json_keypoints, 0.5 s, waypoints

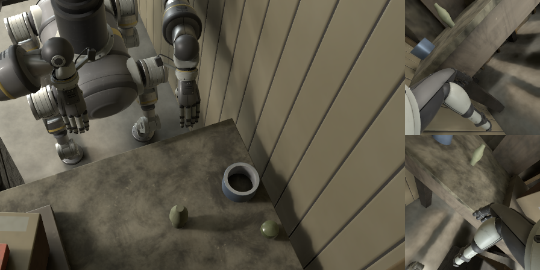R 476 -110 890, -26 0 -96, 96 0 -26, 81, tips 13 -10 103, 18 89 104, 3 90 105, -11 90 102, -24 88 86. L 469 182 710, 0 -5 -100, -98 21 -1, 81, tips 13 10 103, 18 -89 104, 3 -90 105, -11 -90 102, -24 -88 86. Camera 1224 -169 2163, -40 23 -89, 37 93 7
{"right": {"points": [507.9, -110.4, 1005.5, 427.7, -110.3, 903.1, 524.7, -110.5, 876.5], "thumb": [12.5, -10.4, 103.3], "index": [17.8, 89.0, 104.3], "middle": [3.3, 89.6, 105.3], "ring": [-10.6, 89.9, 102.2], "little": [-23.7, 87.8, 85.8]}, "left": {"points": [468.6, 188.5, 829.8, 419.5, 192.6, 709.4, 517.9, 171.7, 710.6], "thumb": [12.6, 10.3, 103.3], "index": [17.8, -89.0, 104.3], "middle": [3.4, -89.5, 105.3], "ring": [-10.6, -90.1, 102.1], "little": [-23.6, -87.9, 85.7]}}

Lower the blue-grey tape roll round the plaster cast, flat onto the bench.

{"right": {"points": [509.2, -110.6, 1003.0, 428.5, -110.6, 901.0, 525.4, -110.8, 873.9], "thumb": [12.5, -16.9, 100.3], "index": [17.8, 97.0, 100.3], "middle": [3.3, 94.6, 102.8], "ring": [-10.5, 92.4, 101.2], "little": [-23.7, 88.8, 85.3]}, "left": {"points": [469.1, 188.0, 827.0, 419.3, 192.1, 706.9, 517.7, 171.1, 707.5]}}
